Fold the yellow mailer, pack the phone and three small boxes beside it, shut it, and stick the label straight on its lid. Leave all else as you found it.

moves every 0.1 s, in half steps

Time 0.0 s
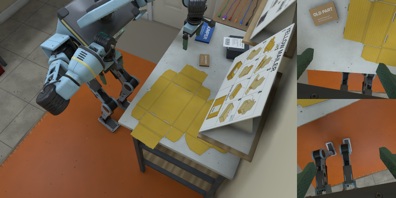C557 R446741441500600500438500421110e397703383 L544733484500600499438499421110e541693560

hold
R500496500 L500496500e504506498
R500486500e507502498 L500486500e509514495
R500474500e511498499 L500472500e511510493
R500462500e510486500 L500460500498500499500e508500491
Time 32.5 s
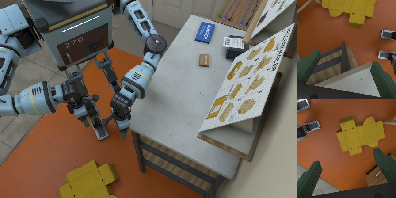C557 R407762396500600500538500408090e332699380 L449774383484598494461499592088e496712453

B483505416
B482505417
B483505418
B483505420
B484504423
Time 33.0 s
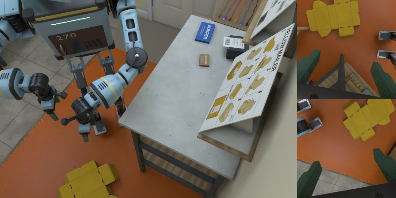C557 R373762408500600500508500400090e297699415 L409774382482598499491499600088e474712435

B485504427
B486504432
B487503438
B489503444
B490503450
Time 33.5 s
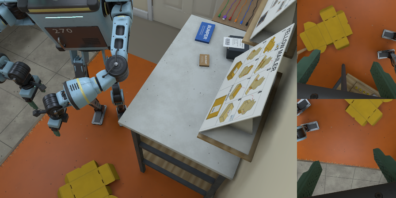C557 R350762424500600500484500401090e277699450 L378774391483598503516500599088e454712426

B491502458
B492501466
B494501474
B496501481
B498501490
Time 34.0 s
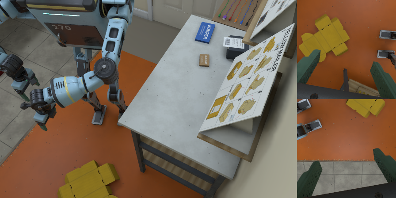C557 R340762435500600500472500404090e271699469 L364774398483598505528500596088e444712423

hold
hold
hold
hold
hold
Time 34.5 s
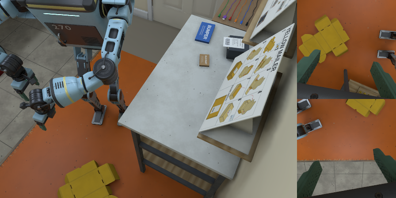C557 R339762435500600500472500404090e271699469 L363774398483598505528500596088e444712423

E508499
E529498
E560497
E594495
E622494
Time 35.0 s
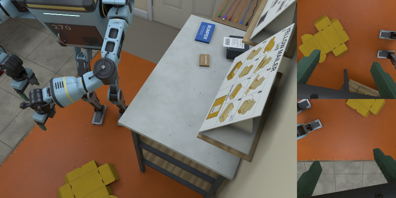C557 R339762435500600500472500404090e271699469 L363774398483598505528500596088e444712423

E640493
E644493
E635494
E613495
E581496
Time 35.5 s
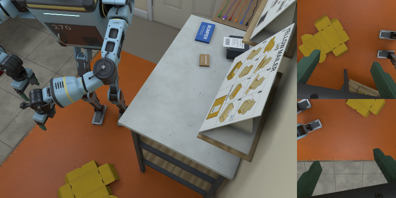C557 R339762435500600500472500404090e271699469 L363774398483598505528500596088e444712423

hold
hold
hold
hold
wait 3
B500500501
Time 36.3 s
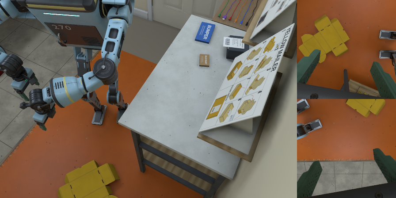C557 R339762435500600500472500404090e271699469 L363774398483598505528500596088e444712423

B499498506
B497496514
B495493524
B494490532
B493488539
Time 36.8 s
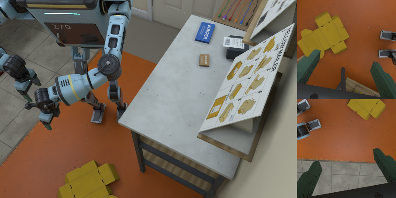C557 R343762433500600500478500402090e272699463 L369774398483598504522500598088e448712428

B491486547
B490484554
B489482560
B488480566
B487478571
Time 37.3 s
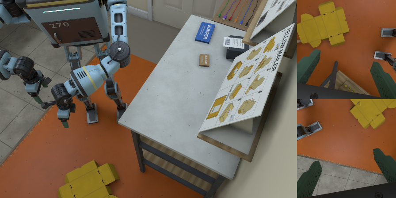C557 R356762430500600500501500400090e279699445 L389774402482598500499500600088e458712447

B486477575
B486476579
B485475582
B485475583
B485475583
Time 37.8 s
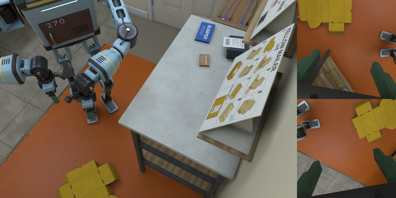C557 R373762430500600500531500405090e295699422 L413774414483598495469500595088e465712476

B485474583
B485474582
B486475580
B486477578
B487478574
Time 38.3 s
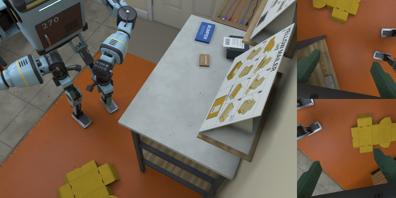C557 R389762436500600500558500418090e317699405 L432774432485598490442500582088e463712507

B488479569
B488480564
B489482558
B490485551
B492487544
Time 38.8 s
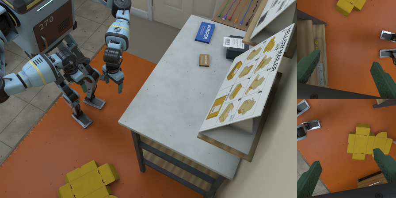C557 R398762442500600500573500432090e337699396 L442774447488598487427500568088e456712530

B493489537
B495491529
B496494520
B498497511
hold
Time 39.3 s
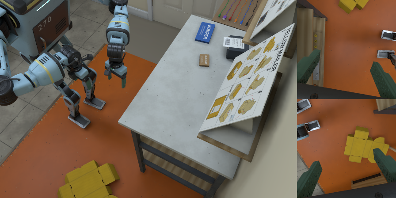C557 R402762445500600500579500439090e346699394 L445774454489598486421500561088e451712538

hold
hold
hold
hold
R500504500 L500504500
R500512500e500520500 L498512501e501520502
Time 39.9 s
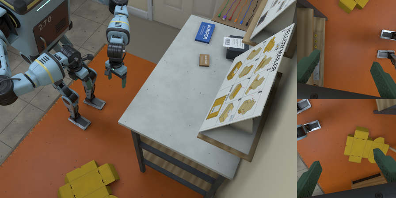C557 R403763445500600500579500439090e346699394 L446774454489598486421500561088e451712538

R498520501501500502500e501536497 L498520501501500502500e503536501
R498526501e502546496 L498528501e505546501
R500528500e504550495 L500528500e508548502
R500534500e503558494 L498534501e510556501
R500540500e503562494 L500540500e510562501
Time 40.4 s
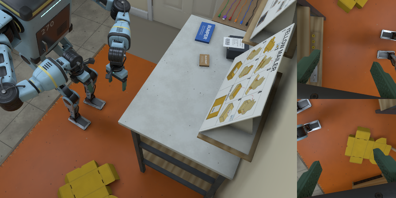C557 R402769446499600501579501439090e346712393 L445781455488598487421499561088e452725539

R500544500e504564495 L502544499500500500500e507562500
R500550500500500500500e503566498 L500550500e504564500
R500550500e503564498 L500548500e504562500
R500546500e503560498 L500546500e504558500
R500542500e503556498 L502542499e504554500
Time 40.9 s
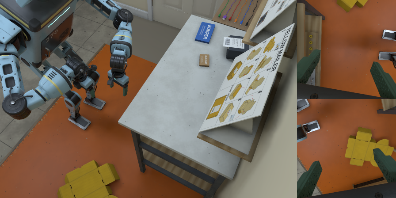C557 R402783446499600501579501439090e347729392 L445795455488598487421498561088e454741539

R499540498e503554498 L500540500e504552500
R500540500e503552498 L500540500e504552500
R500544500e502554499 L502542499e503552501
R500542500e502552499 L502542499e502552499
R502542499e502552499 L500542500e502550499
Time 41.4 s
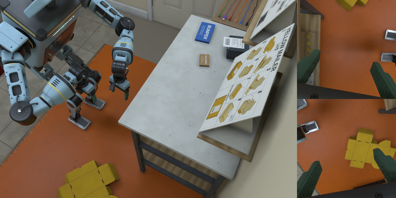C557 R402795446499600501579502439090e347744392 L445807455488598487421498561088e455755538

R502542499e503550501 L499542498e502550499
R500544500e503550501 L500542500e503550501
R500544500e502550499 L500542500e503550501
R500542500e503550498 L500542500e503548501
R500544500e502552499 L500544500e503550501
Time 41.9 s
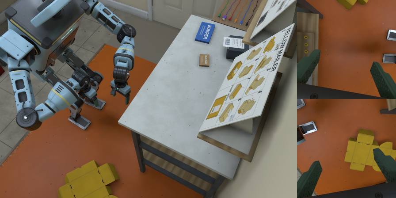C557 R402806446499600501579501439090e348757391 L445818455488598487421498561088e455769538

R500542500e503550498 L502542499e503550501
R500546500e503552498 L502546499e503552501
R502548499e503554498 L500548500e503554501
R500546500e504554500 L500546500e504554500
R500544500e504554500 L500544500e504552500
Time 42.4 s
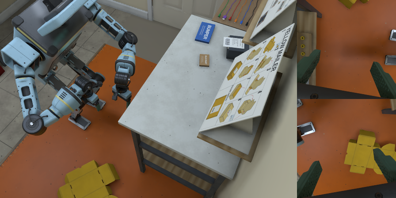C557 R402818445499600501579501439090e349771391 L445830455488598487421498561088e456783538

R500542500e503552498 L500542500e504550500
R500542500e505550497 L500540500e504550500
R500544500e505552497 L499542498e506552499
R500546500e505554497 L500546500e506556499
R500546500e505556497 L500548500e506556499
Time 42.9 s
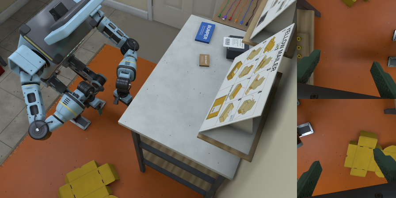C557 R402830446499600501579502439090e350785390 L445842455488598487421498561088e457797538

R502542499e508554498 L500542500e506554499
R500542500e508552498 L500540500e508554498
R500542500e509552495 L500540500e508554498
R500544500e510556497 L502544499e508556498
R502544499e510558497 L502546499e508556498
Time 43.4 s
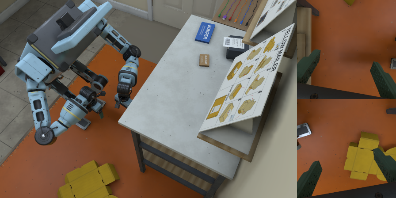C557 R403841445499600501579501439090e352800389 L445853455488598487421498561088e459812537

R500544500e510558497 L500544500e508558498
R500542500e510556497 L500540500e508556498
R500540500e510554497 L500540500e508556498
R500540500e510554497 L499540498e508554498
R500542500e510556497 L500540500499500498500e508554498
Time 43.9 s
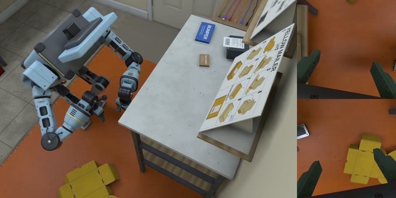C557 R403853445499600501579501439090e354815388 L446865454488598487421498561088e462827536

R500540500499500498500e511554498 L500538500e507554496
R500534500e512552497 L500536500e507552496
R500528500e514548496 L499528498e508548493
R500522500e511538498 L500522500e504538495
R500516500e505526501 L500514500e499524498
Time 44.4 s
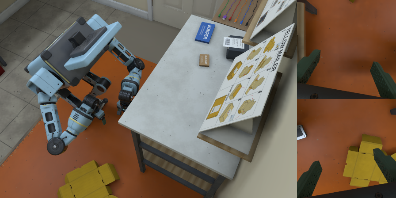C557 R403861445500600500579500439090e357828387 L446873454489598487421499561088e463840535

R500510500e502516503 L500508500e497514499
R500506500
hold
hold
R500504500 L500506500
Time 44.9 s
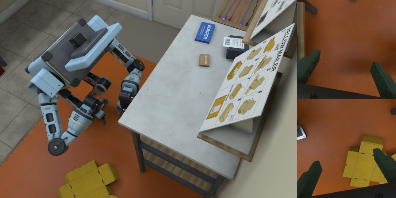C557 R403862445500600500579500439090e357830387 L446874454489598487421499561088e463841534

R500516500e500528507 L500516500e493524500
R500532500e502554511 L500532500e489548497
R500542500e503564510 L500544500e489558497
R502544499e501560509 L502542499e490554499
R502538499e497560515 L499536498e490546499
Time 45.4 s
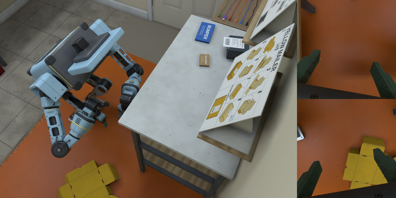C557 R403871445500600500579501439090e357842389 L446883454489598487421499561088e461852534

R500526500498500501500e496544514 L499524498e490534499
R498512501e498520508 L500512500e491518501
hold
hold
hold
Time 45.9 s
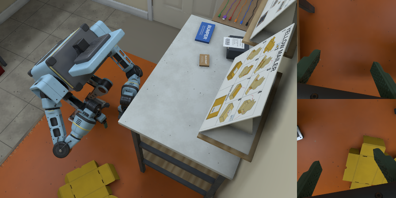C557 R403874445499600500579500439090e356848391 L446885454489598487421499561088e459856534

R497548488498500497460e464494491
R494596478496498493500e431498489
R485614474493482492500e422500493
R478608478490460492500
R477600476486442492500
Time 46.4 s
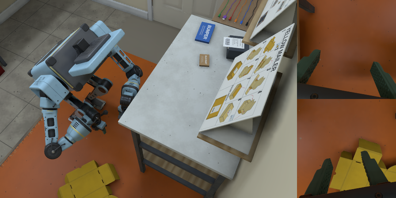C557 R399898440506600495589493456050e342848390 L446886454489598487421499561088e459856534

R481592472481432491500
R483586466473428490500
R482582462468430489500
R476578459463432492500
R470572457459436496500
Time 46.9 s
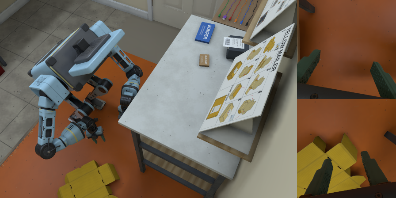C557 R394920431523594476596482522050e332846390 L446886454489598487421499561088e459856534

R464568458455438503500
R458564460451440508500
R450560462449444511500e496514509
R448556463449446516500
R447552464448448521500
